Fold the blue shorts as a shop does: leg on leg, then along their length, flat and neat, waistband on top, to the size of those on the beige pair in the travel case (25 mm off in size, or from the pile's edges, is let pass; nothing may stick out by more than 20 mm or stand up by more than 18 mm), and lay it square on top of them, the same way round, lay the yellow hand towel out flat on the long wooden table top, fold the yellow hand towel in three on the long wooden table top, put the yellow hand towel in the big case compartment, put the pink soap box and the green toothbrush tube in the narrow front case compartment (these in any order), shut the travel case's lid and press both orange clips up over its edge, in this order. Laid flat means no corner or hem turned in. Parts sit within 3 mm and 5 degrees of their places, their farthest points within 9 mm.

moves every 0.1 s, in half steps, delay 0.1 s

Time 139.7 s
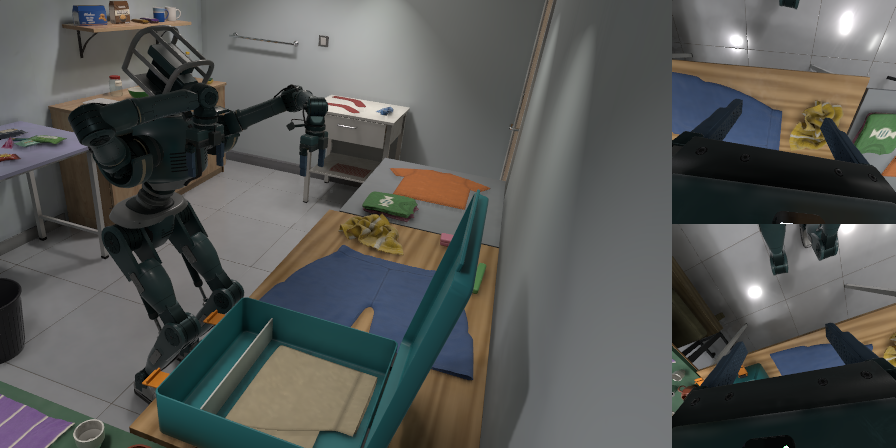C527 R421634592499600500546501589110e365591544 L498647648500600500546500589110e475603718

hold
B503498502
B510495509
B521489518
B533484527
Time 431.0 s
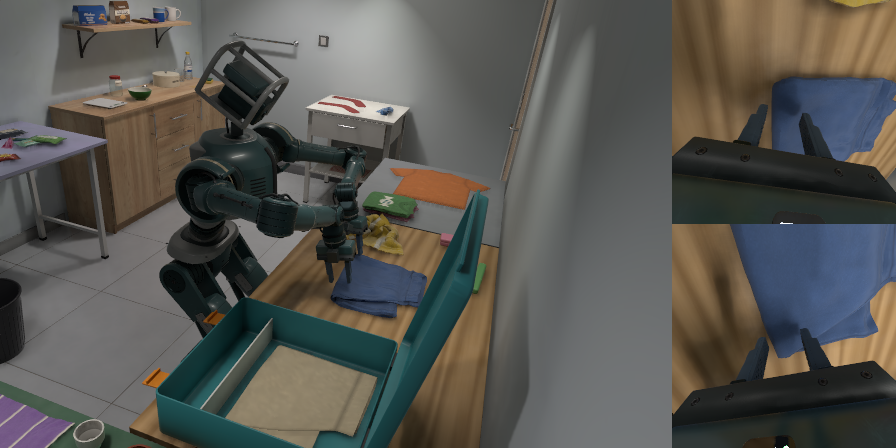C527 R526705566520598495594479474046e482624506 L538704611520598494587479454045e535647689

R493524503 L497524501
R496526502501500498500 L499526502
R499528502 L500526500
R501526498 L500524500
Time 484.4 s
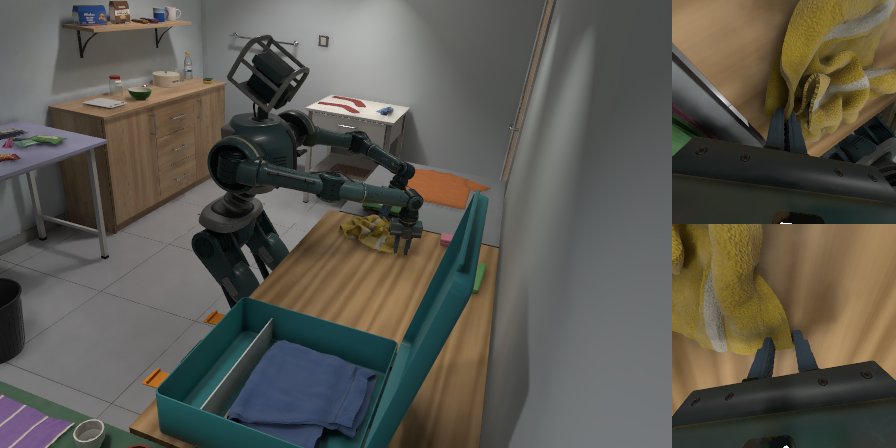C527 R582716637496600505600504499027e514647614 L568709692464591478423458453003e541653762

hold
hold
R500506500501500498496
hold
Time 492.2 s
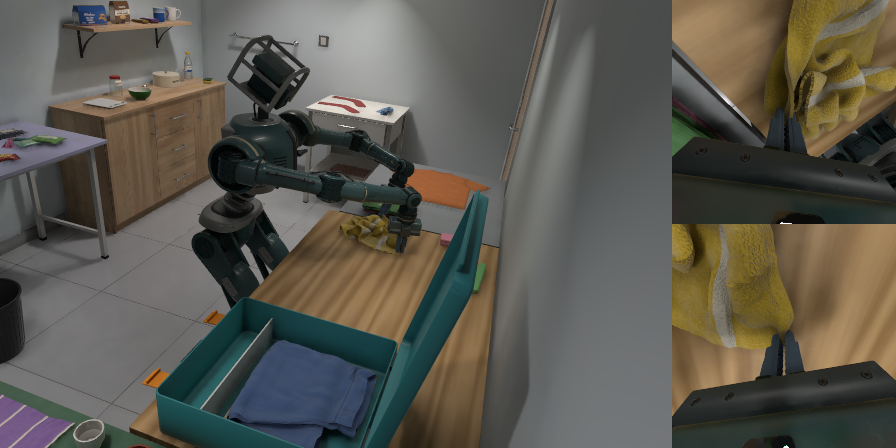C527 R581713637498600505600502500006e514645608 L568707692468593480419462454003e541652763

R491438495502498489500 L497448501506514475500
R488438493502500489500 L497450498507518476500e502472504
R481440489501502491500 L496452495507522476500e505470499
R474442484499504490500 L495452492507524476500
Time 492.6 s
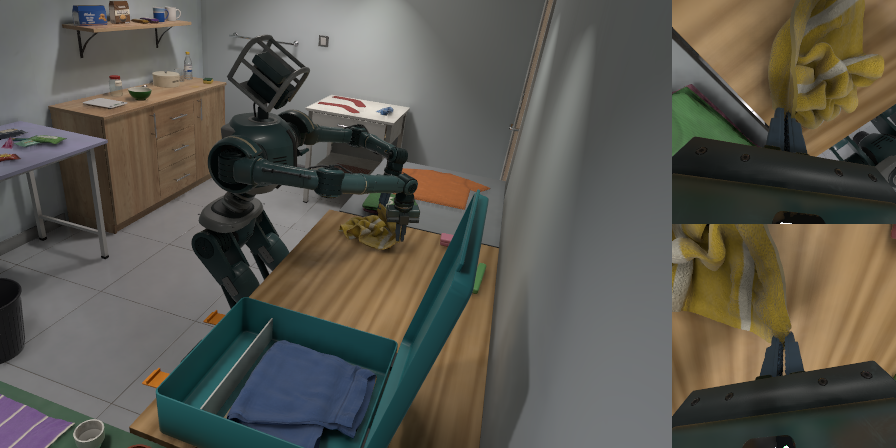C527 R579701636506600506600494501006e512636597 L568696692483598487410479462003e541647765

R469442481500506488500 L495452490507524476500
R467442477500506488500 L494452487507522476500
R463442475500506488500 L493450484507522476500
R463444475500508488500 L494450482506524475500
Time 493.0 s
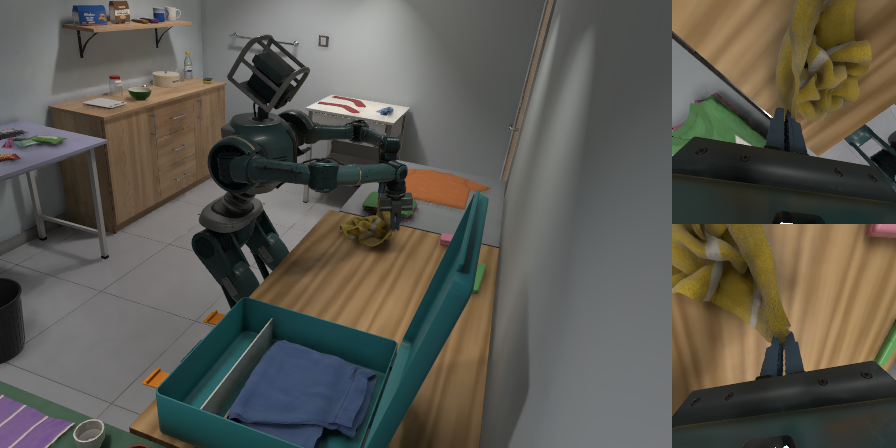C527 R573689632514599505599486497005e507626584 L567686690498600493403497477003e542642764

R462442474500508488500 L495448478503524476500
R458442472499508490500 L494446475502524478500
R456442468497510489500 L493444473500524477500
R455442466498510487500 L491444469500526477500
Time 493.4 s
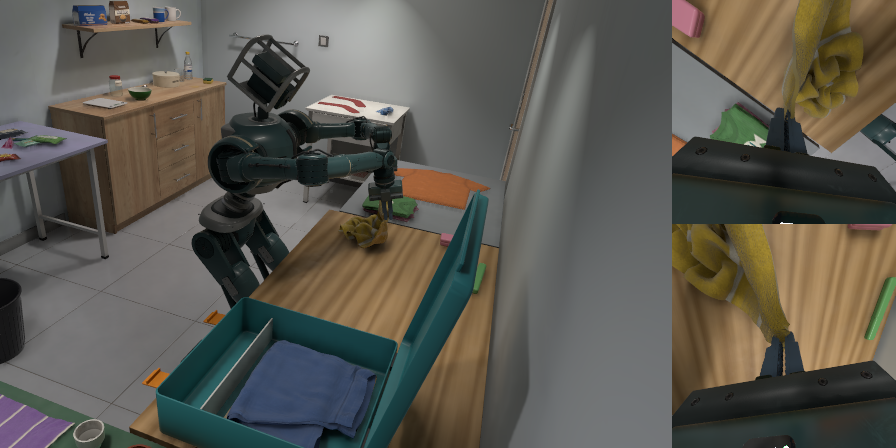C527 R564676626523597503597477492005e500618573 L565675685514599494401514495003e544638761

R455442466500510488500 L492444467499526478500
R454440465499510490500 L491442464499524478500
R455438463497512489500 L490438463499524478500
R455434463497512489500e443462467 L488436462500522481500
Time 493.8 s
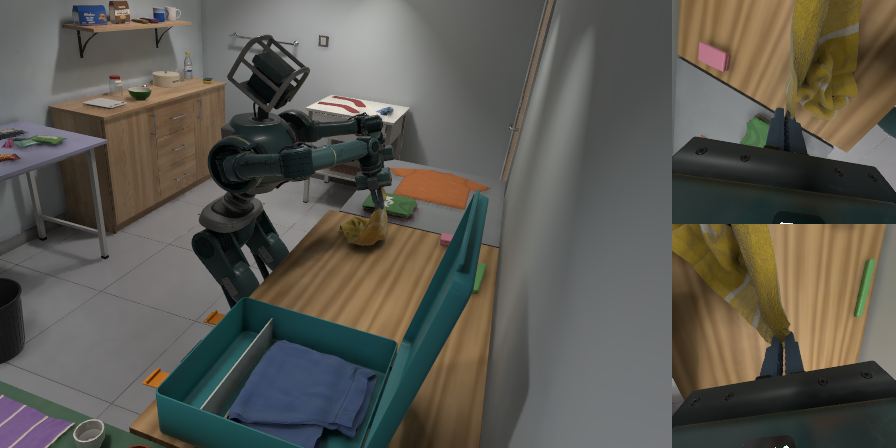C527 R555664619532595500594469485005e489611563 L563662678529595490405530512003e547633756

R456432461497514489500 L489434460498520485500
R456432461496516488500 L490430459497518486500
R454430460496516488500 L489428456497516486500e505448465
R456430461497516489500 L489428453496514488500e498436468
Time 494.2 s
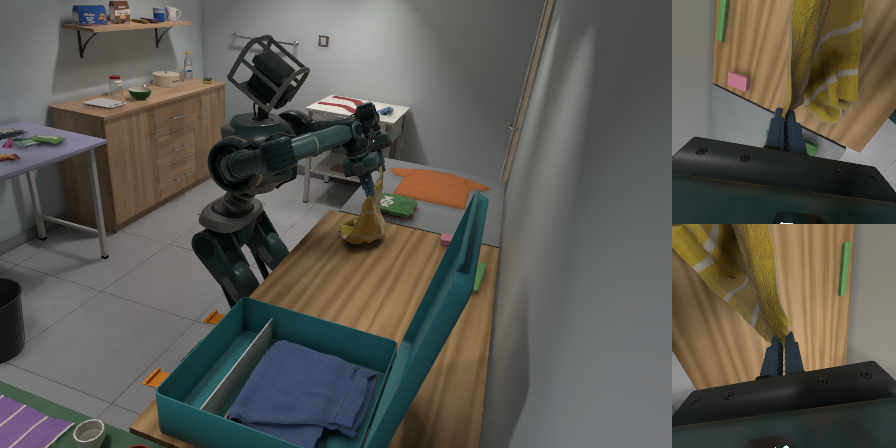C527 R545650611540591494588460476005e477604557 L561648670537591484412541525003e549627749

R463438465498514492500 L489440460497512489500e497446475
R473456474497510493500 L493456470498510492500
R487476487 L498478485
L500492496
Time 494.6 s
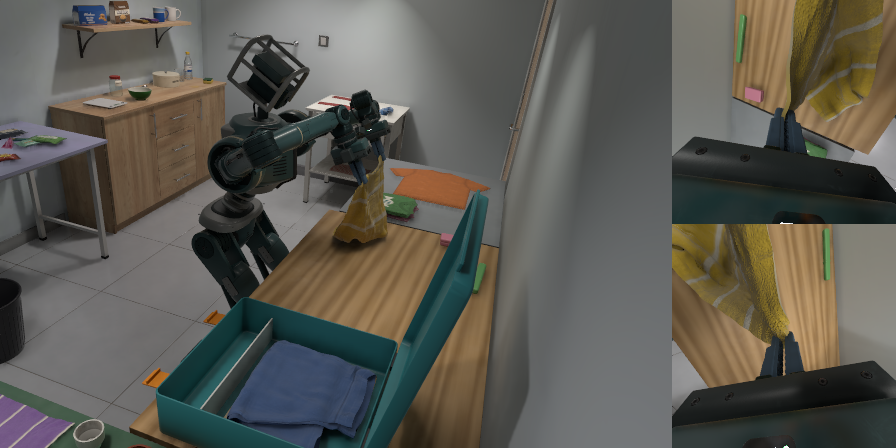C527 R538638605545589489583454469005e467600553 L559637662542588479417547531003e549616743

hold
hold
hold
hold
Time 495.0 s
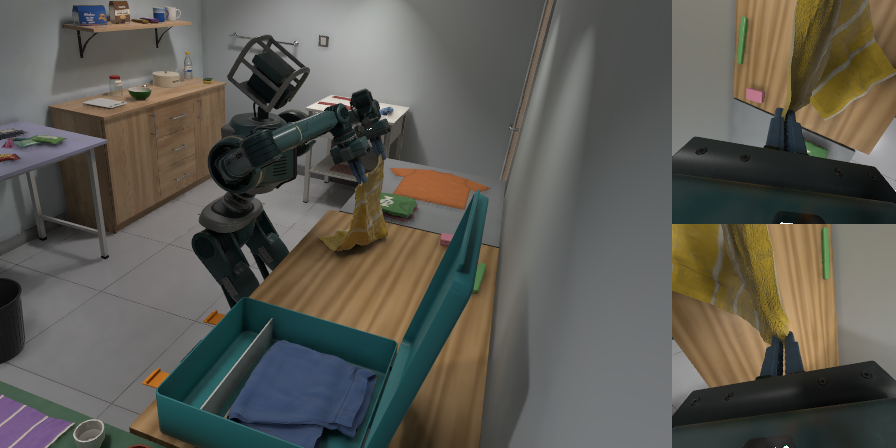C527 R538638604545589489583454469005e466600553 L559636662542588479417547531003e549615742

hold
hold
hold
hold
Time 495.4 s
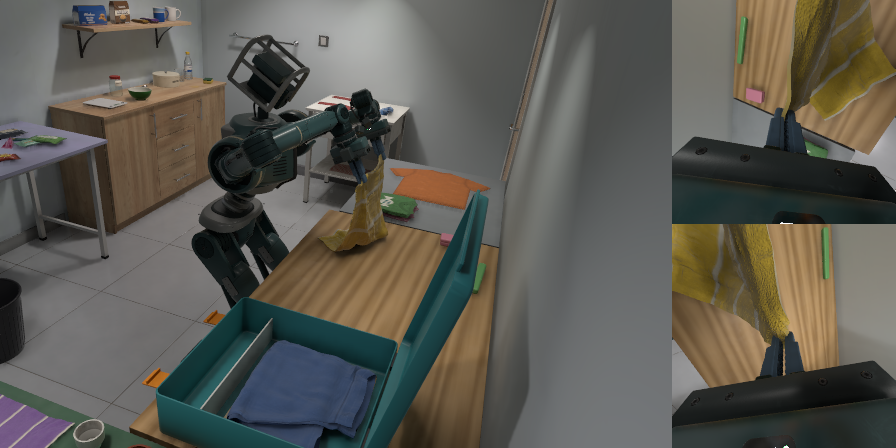C527 R538638604545589489583454469005e466600553 L559636662542588479417547531003e549615742

hold
hold
hold
hold
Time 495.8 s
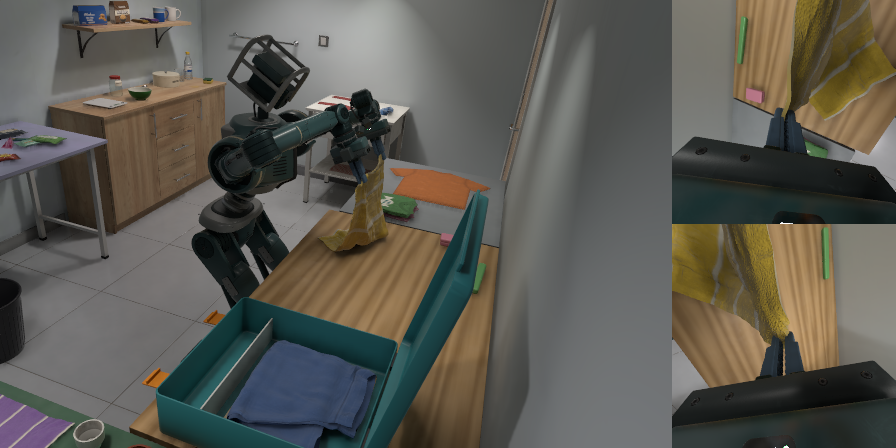C527 R538638604545589489583454469005e466600553 L559636662542588479417547531003e549615742

hold
hold
hold
hold
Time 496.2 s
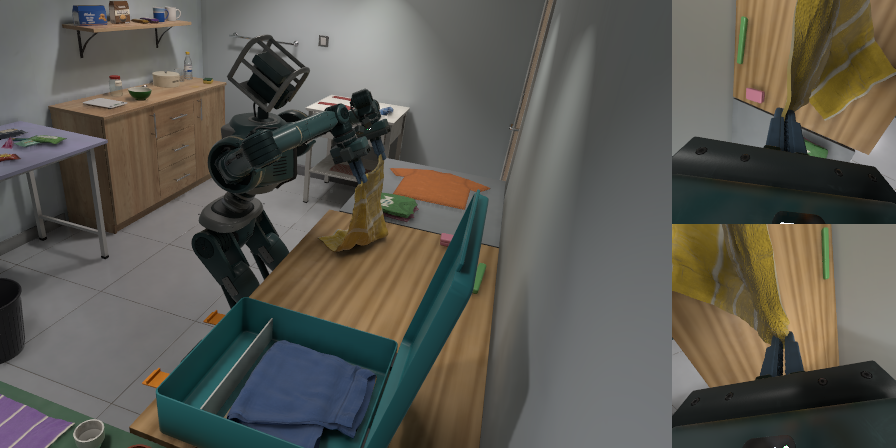C527 R538638604545589489583454469005e466600553 L559636662542588479417547531003e549615742

hold
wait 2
R500482500500500496500 L500482500499502497500
R500462500498500492500 L500462500497502493500
R500438500496502488500 L500440500496500488500e484458504
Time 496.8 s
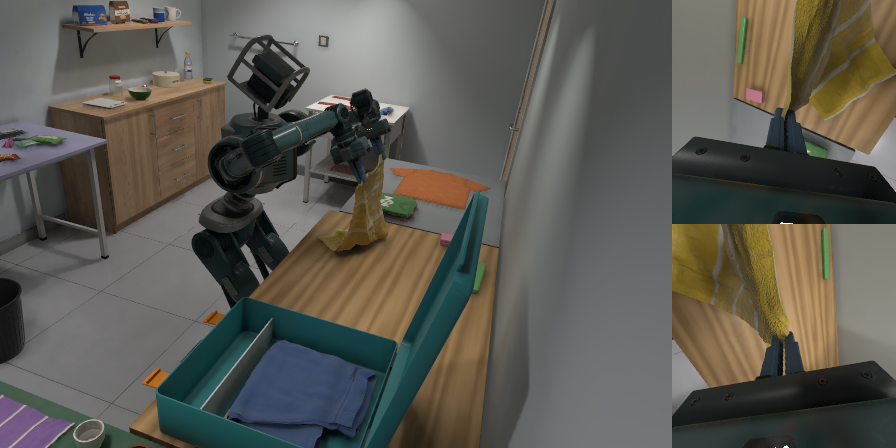C527 R538637604546588489583453469005e466600553 L559635662543588479418547531003e549615742

R500424500494502487500 L500426500495500485500e478446505
R497416501493500484500 L500416500494500482500e478448501
R497416501493500484500 L500414500493500484500e476450502
R497416501496500484500 L499416502493500484500e470446503
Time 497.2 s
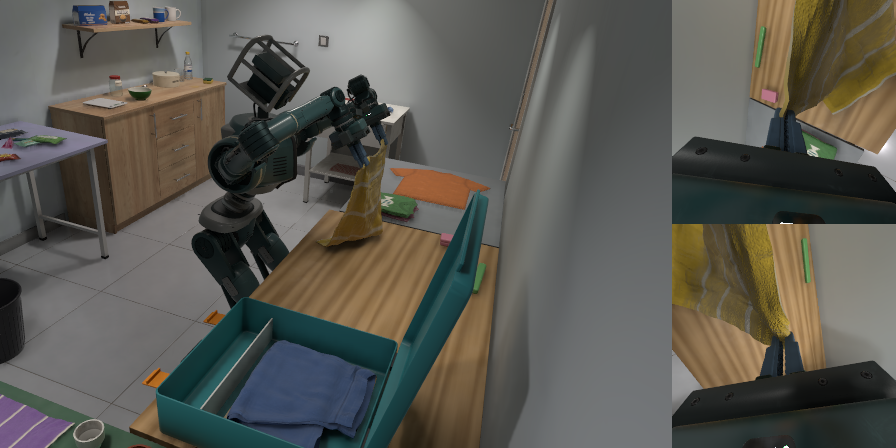C527 R538622604554583485578444471005e464595555 L559621662551583475423556529003e545606743

R497418501495500485500 L497418501493500484500e474454500
R497432501494500487500 L497432501495500485500e483468497
R497452501496500491500 L499450502497500489500
R500474500499500495500 L500474500
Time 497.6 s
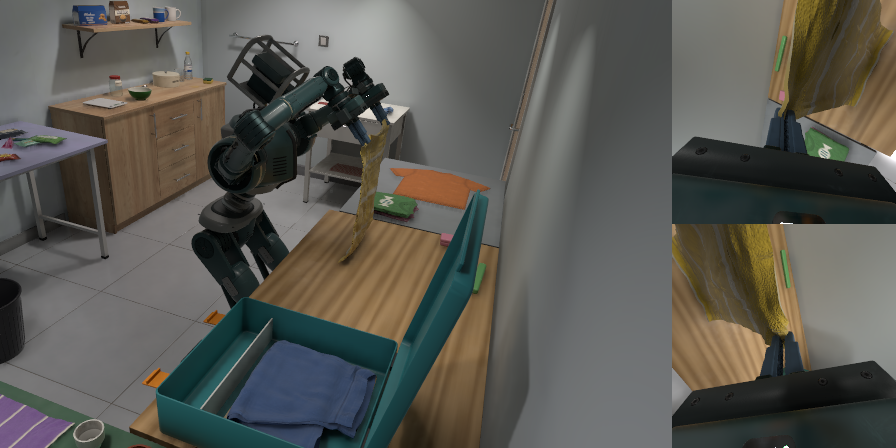C527 R538606605562576482571435473005e461589558 L558604662559576472429565527003e540597743

R500490500
L500500500
hold
hold
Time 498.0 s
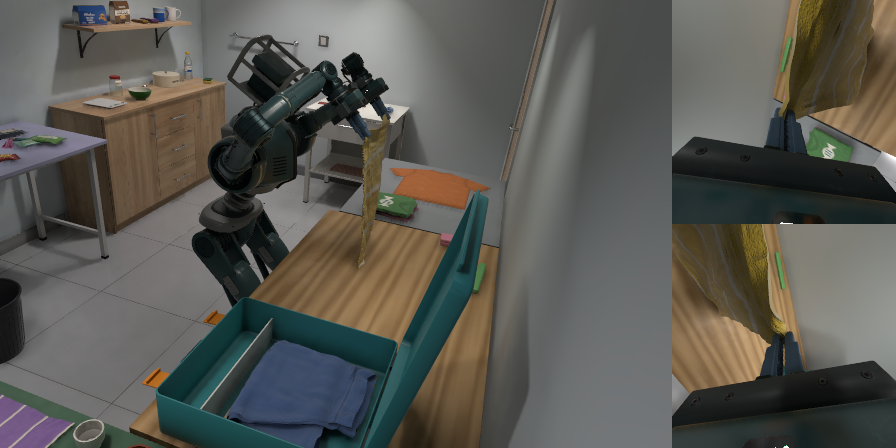C527 R538602605564575482570434474005e460588559 L558601662561574472430567526003e540595743

hold
hold
B497497500
B492493500
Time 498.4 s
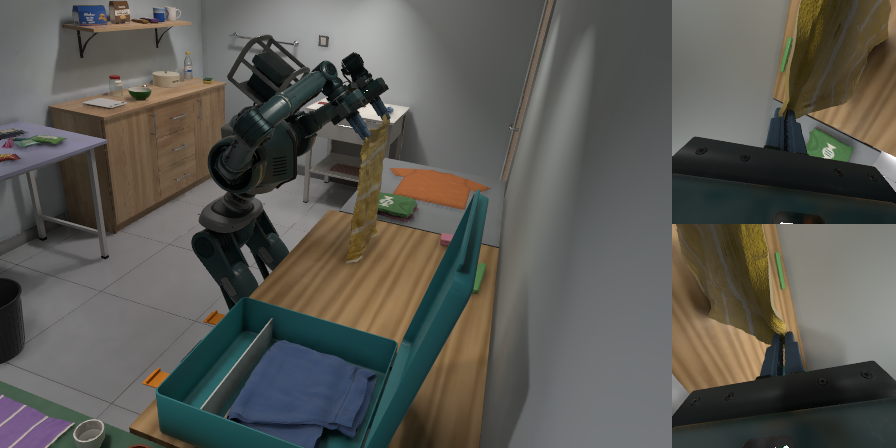C527 R538602605564575482570434474005e460588559 L558601662561574472430567526003e540595743

L498498499 B486487500
B480482500
B475478500
B470474500
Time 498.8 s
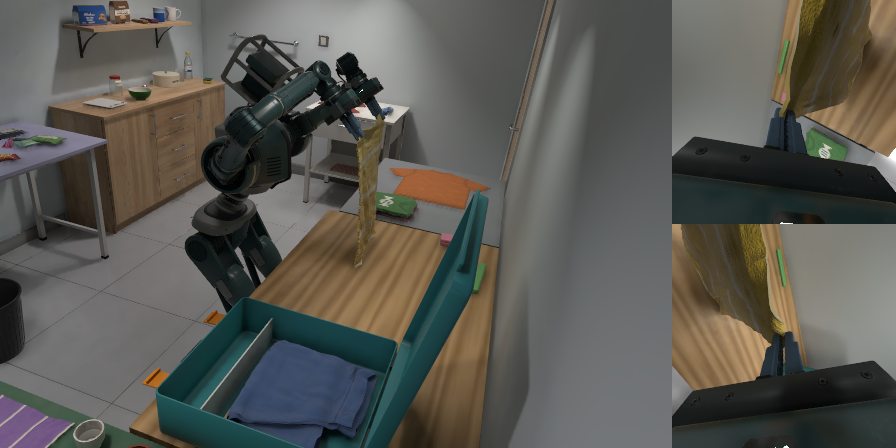C527 R531603602564575482570434474005e454588556 L552601660561574472430567526003e533595740

B466470500
B463467500
B460465500
B458463499
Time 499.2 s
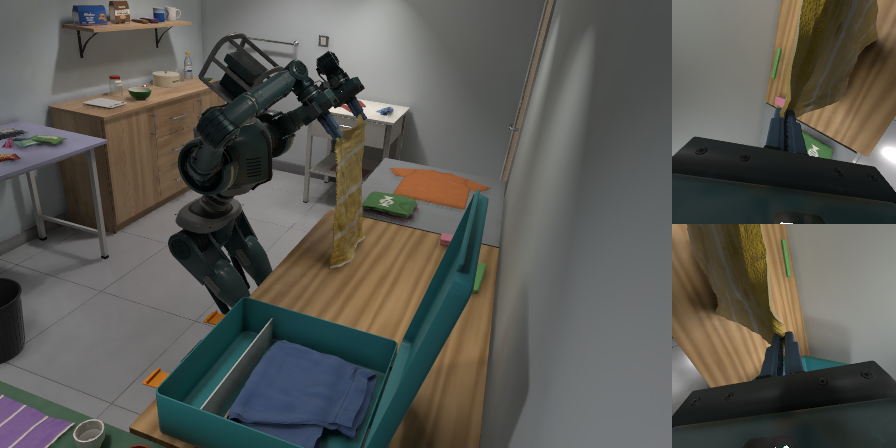C527 R514603595564575482570434474005e437588550 L535601653561574472430567526003e516595734

B457462499
B457462500
B457462500
B457462500
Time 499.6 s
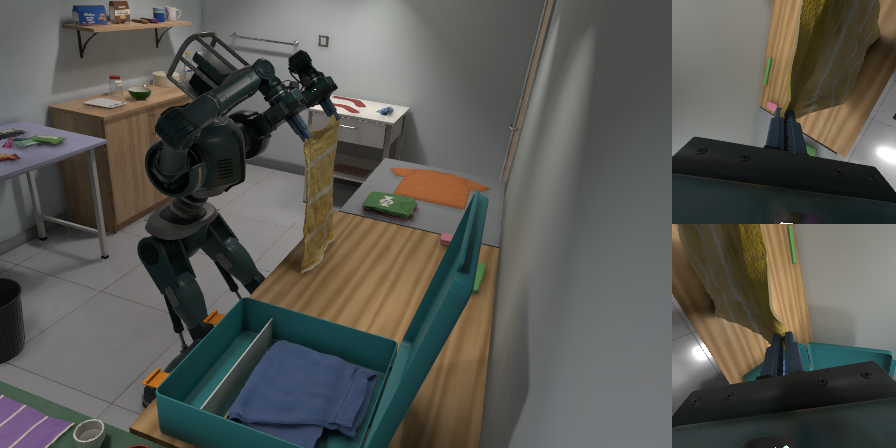C527 R492603587564575482570434473005e415588541 L513601644561574472431567526003e494595725

B459464500
B462466500
B465469500
B469472500
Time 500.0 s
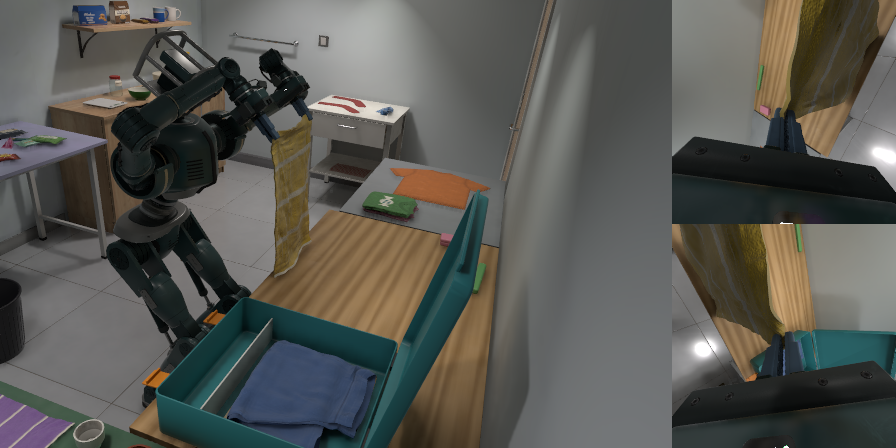C527 R470602579564575482570433473005e393588533 L491601636561574472431567526003e473595717

B473476500
B478481500
B483485500
B489490500
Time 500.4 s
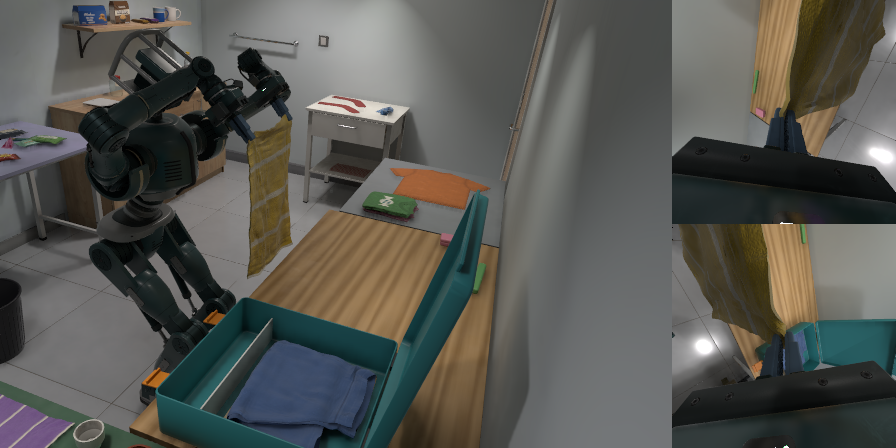C527 R456602573564575482570433473005e378588527 L476601631561574472431567526003e458595711

B495495500
hold
hold
hold
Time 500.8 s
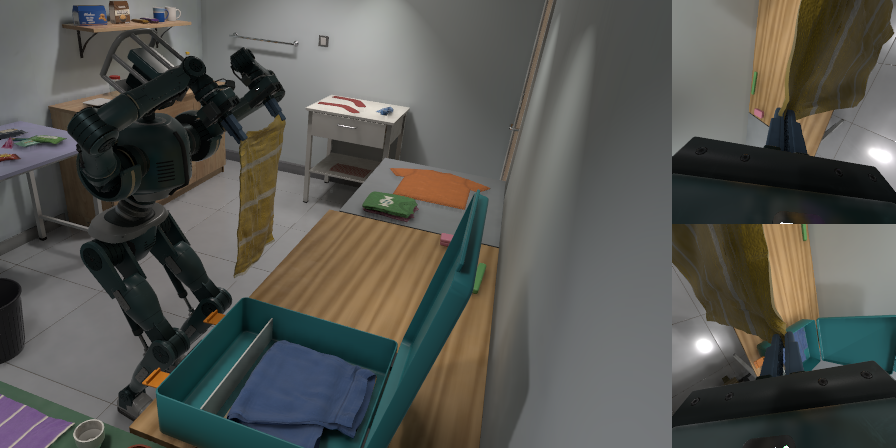C527 R452603571564575482570434473005e375588526 L473601629561574472431567526003e454595710

hold
hold
hold
hold
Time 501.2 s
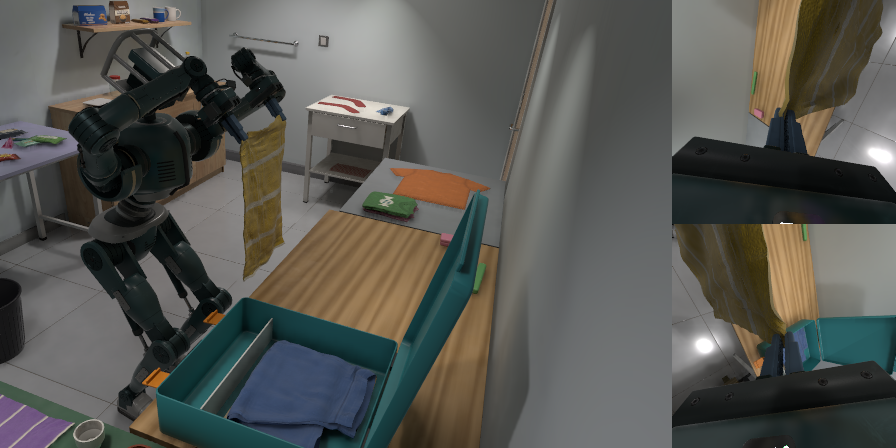C527 R452603572564575482570434473005e375588526 L473601629561574472430567526003e454595710

hold
hold
hold
hold
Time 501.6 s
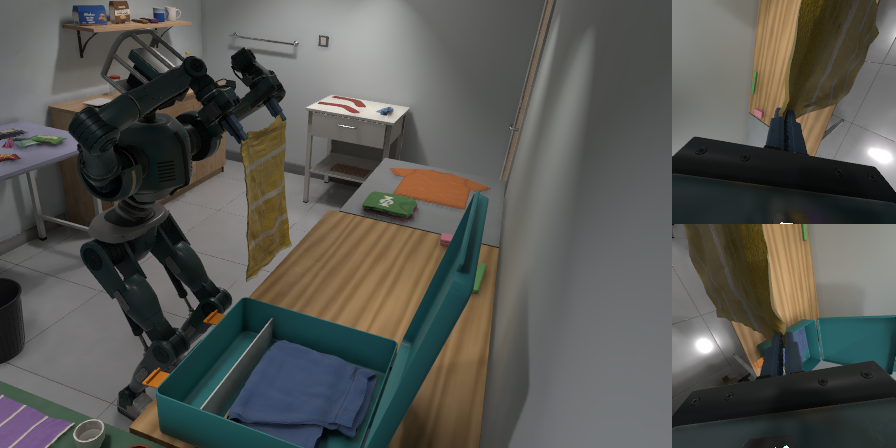C527 R452603572564575482570434473005e375588526 L473601629561574472430567526003e454595710

hold
hold
hold
hold
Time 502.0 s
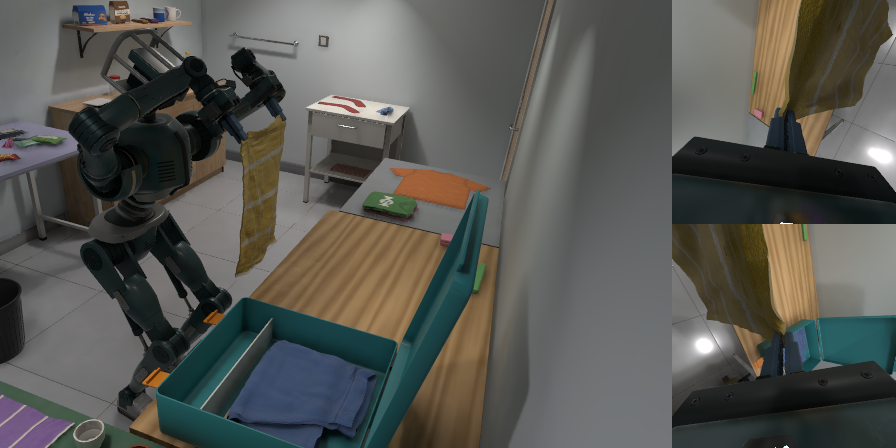C527 R452603572564575482570434473005e375588526 L473601629561574472430567526003e454595710

hold
hold
hold
hold
